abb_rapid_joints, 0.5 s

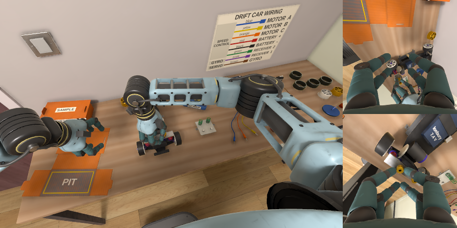R joints 71 21 -85 95 -103 98 -58, 411 -50 137, -13 -11 -99, 66 -75 0, 14, tips 19 -14 131, 19 16 131, -19 7 131, -19 -7 132. L joints 49 59 -57 132 -121 76 50, 435 140 202, 37 -26 -89, 88 -22 43, 36, tips 19 26 131, 19 -26 131, -19 -26 132, -19 26 131. Torso joints 763. Base. Head -17 53. Camera 125 -21 655, 58 -18 -80, -29 -96 0
T_ROB_R: MoveAbsJ [71.0,21.2,-85.1,95.0,-102.7,97.8,-58.0], vmax, fine, tool0;
T_ROB_R: g_MoveTo 14.3;
T_ROB_R: Set_thumb [18.5,-14.5,130.8];
T_ROB_R: Set_index [18.6,16.0,130.9];
T_ROB_R: Set_middle [-18.6,7.5,131.3];
T_ROB_R: Set_ring [-18.6,-7.0,131.6];
T_ROB_L: MoveAbsJ [48.5,59.4,-57.5,132.2,-121.4,76.3,49.7], vmax, fine, tool0;
T_ROB_L: g_MoveTo 36.1;
T_ROB_L: Set_thumb [18.7,26.2,131.3];
T_ROB_L: Set_index [18.6,-26.1,131.1];
T_ROB_L: Set_middle [-18.6,-26.4,131.6];
T_ROB_L: Set_ring [-18.6,26.3,130.9];
Set_torso [762.8];
Set_base [0.0,0.0,0.0];
Set_head [-17.1,52.7];

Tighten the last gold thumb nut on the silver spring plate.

T_ROB_R: MoveAbsJ [64.8,22.8,-78.1,95.4,-103.3,96.1,-14.6], vmax, fine, tool0;
T_ROB_R: g_MoveTo 0.0;
T_ROB_R: Set_thumb [18.5,-5.9,128.0];
T_ROB_R: Set_index [18.6,2.7,126.3];
T_ROB_R: Set_middle [-18.6,-3.8,125.6];
T_ROB_R: Set_ring [-18.6,5.0,125.2];
T_ROB_L: MoveAbsJ [48.5,59.3,-57.5,132.1,-121.5,76.2,49.7], vmax, fine, tool0;
T_ROB_L: g_MoveTo 36.4;
T_ROB_L: Set_thumb [18.7,25.6,131.3];
T_ROB_L: Set_index [18.6,-25.8,131.0];
T_ROB_L: Set_middle [-18.6,-25.9,131.5];
T_ROB_L: Set_ring [-18.6,26.5,130.8];
